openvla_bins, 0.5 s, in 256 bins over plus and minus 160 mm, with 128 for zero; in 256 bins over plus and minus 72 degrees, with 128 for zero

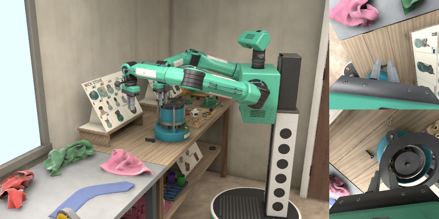R -10 -39 2001, 1 95 30, 77 -20 61, 22. L -179 -12 1854, -1 96 29, -62 -23 75, 18. Base. Camera 1570, 0 -95 -30

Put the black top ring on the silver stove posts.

128 139 132 128 128 128 0 128 128 128 128 128 128 41 128 128 128
